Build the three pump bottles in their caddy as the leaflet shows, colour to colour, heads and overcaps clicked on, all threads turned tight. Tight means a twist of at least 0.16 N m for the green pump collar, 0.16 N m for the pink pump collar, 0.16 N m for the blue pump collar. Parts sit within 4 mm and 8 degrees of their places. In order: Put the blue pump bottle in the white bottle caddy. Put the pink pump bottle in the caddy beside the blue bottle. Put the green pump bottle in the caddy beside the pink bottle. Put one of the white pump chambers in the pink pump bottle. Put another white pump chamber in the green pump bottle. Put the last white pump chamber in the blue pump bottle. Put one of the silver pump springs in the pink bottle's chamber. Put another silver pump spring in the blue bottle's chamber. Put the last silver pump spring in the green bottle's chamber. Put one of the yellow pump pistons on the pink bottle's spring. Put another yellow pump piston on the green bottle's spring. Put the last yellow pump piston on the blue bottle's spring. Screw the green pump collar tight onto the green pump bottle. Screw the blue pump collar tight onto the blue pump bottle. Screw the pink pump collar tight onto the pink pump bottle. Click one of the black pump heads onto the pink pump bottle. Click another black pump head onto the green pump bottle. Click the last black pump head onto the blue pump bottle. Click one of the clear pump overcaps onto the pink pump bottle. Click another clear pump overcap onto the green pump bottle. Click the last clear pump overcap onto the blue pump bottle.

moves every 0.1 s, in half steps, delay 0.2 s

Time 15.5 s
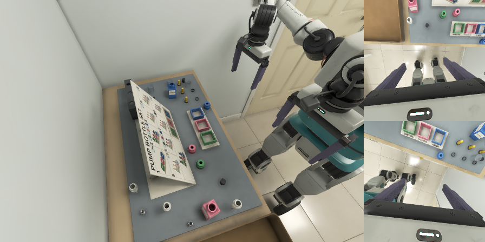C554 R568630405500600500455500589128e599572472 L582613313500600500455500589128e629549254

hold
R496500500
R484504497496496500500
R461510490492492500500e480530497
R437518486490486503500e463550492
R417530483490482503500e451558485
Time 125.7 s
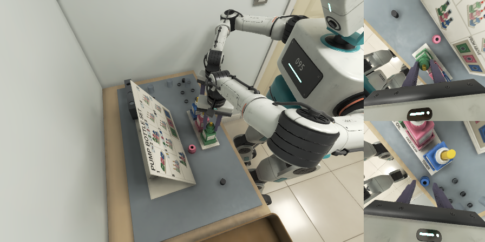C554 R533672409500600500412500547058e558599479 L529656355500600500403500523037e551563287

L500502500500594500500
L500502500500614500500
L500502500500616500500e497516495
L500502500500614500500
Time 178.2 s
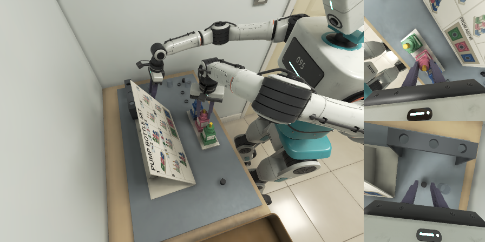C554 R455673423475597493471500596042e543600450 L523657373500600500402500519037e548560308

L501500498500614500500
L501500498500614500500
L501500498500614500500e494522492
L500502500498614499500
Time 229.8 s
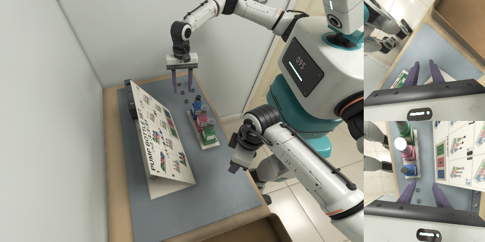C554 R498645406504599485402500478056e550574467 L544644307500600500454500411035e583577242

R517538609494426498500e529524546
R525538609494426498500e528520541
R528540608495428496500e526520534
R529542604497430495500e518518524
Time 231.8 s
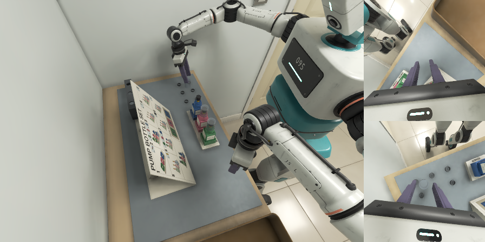C554 R506672451526596494477500403056e558589480 L544644306500600500454500411035e583577242

R500524500500500500472
R498510499
hold
hold
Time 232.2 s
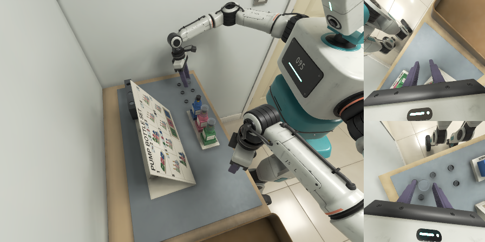C554 R506676451525597494478500403056e557591479 L544644306500600500454500411035e583577242

hold
hold
hold
hold
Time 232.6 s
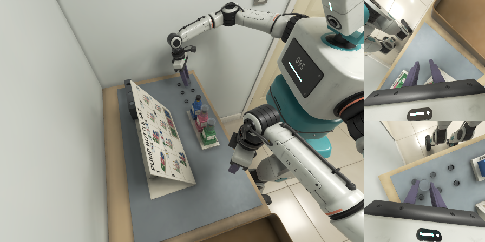C554 R506676451525597494478500402035e558591479 L544644306500600500454500411035e583577242

R500496500
R500480500500500500504
R502458494500506500500e506472508
R507434469500530500500
R512416437500554500500
R515414417500566500500
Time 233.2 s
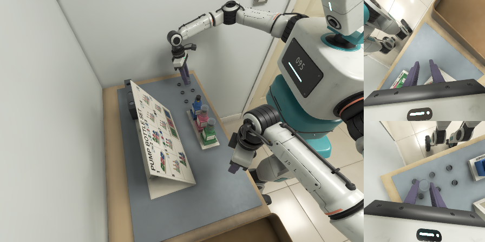C554 R507668449524597492468500405035e559587481 L544644307500600500454500411035e583577242

R518420407499570498500
R519424404499570498500
R517426403499572498500e502464499
R518428401499572498500e500460494
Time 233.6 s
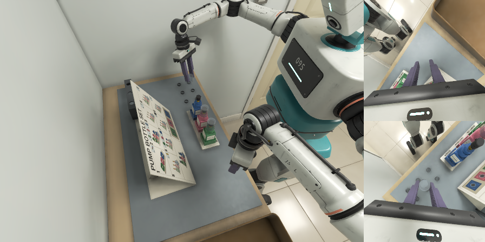C554 R510652432518597482430500428035e562580484 L544644306500600500454500411035e583577242

R518432399498570499500e497458489
R518438399498570499500
R516446401499570498500
R515470411499562498500
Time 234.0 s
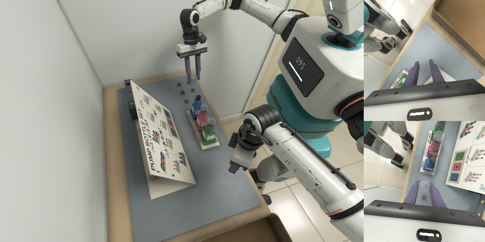C554 R514636410506597475404499474035e561571481 L544644307500600500454500411035e582576242

R512494427498550499500
R508512457498534499500
R503520482498522499500
R499516496
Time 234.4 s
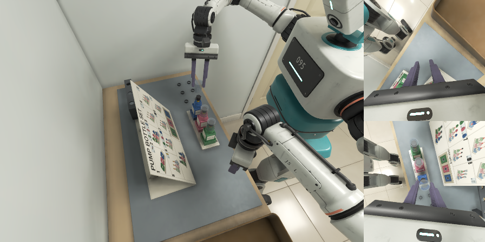C554 R517632392495597475402500518035e557566474 L544644306500600500454500411035e582577242

hold
hold
hold
hold
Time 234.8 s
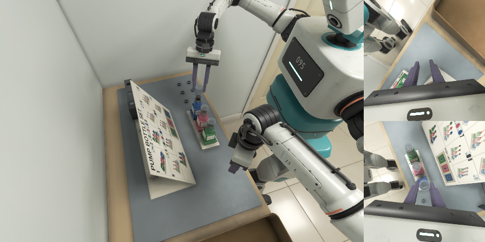C554 R517634391494596474402500522035e557567474 L544644307500600500454500411035e583577242

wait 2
R501502502
R503508505e504492501
R501520504e501500502
R499530502
R499538502
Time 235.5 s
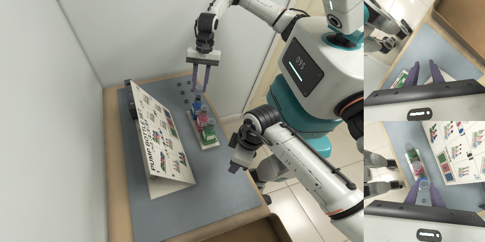C554 R517636392494596474402500522035e557567475 L544644306500600500454500411035e583576242

R500536500
R500536500
R500536500
R500536500
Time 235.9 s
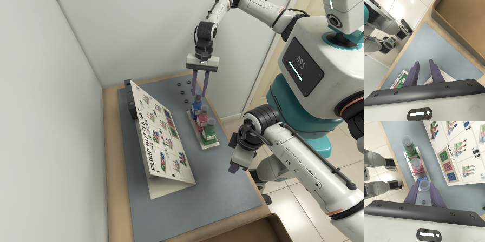C554 R517645392494596474402500522035e556571475 L544644306500600500454500411035e583576242

R502534501
R502528501
R501532502
R501534502503502497500
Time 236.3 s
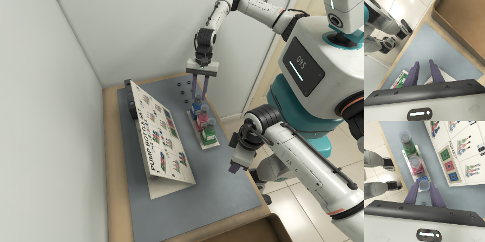C554 R517648392493596473402499522035e556573476 L544644307499600500454500411035e582576242

hold
hold
hold
hold
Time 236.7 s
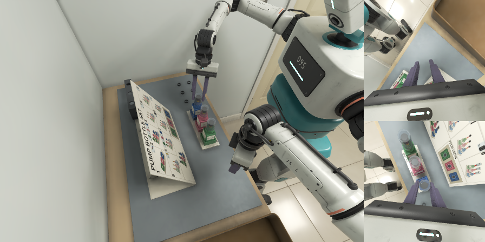C554 R517649391493596473403499523035e556574476 L544644307500600500454500411035e582576242

R501512502
R501500502502500499514e499490496
R501496502
hold
hold
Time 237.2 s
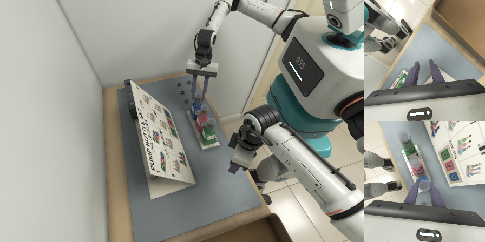C554 R517648392494596474403500523047e556573476 L544644306500600500454500411035e583576242

R500496500
R500482500
R500462500502498499521
R497432503506500500500
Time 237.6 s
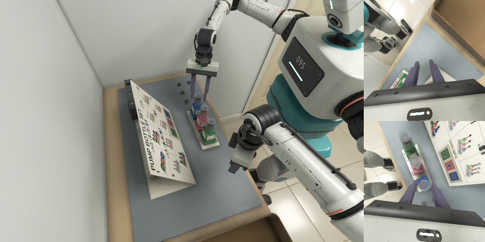C554 R518647392494596474403500523049e556572475 L544644307500600500454500411035e583576242

R495410505509500498500
R486400513514500496500e498446470
R475404522518500495500e495444459
R460414532520500495500e492454456
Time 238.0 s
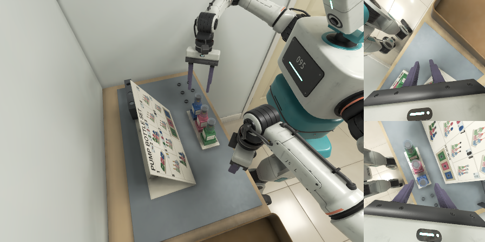C554 R515626394496598483403500522070e556563472 L544644307500600500454500411035e582576242

R447426541520500495500e488464453
R444444542518500497500
R450466538515500498500
R466490526511500499500
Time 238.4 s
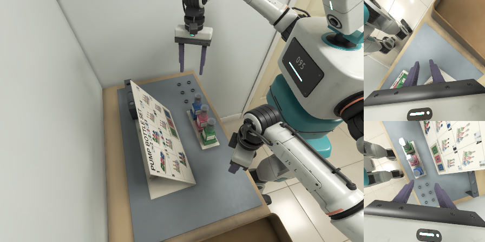C554 R506612401499600495403500522070e554555462 L544644306500600500454500411035e583577242

R482508514506500500500
R492510506
hold
hold
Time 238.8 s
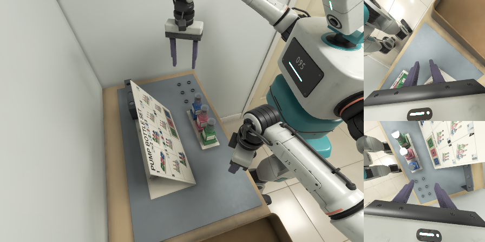C554 R500611405500600500403500522070e552555459 L544644307500600500454500411035e583577242

hold
hold
hold
hold
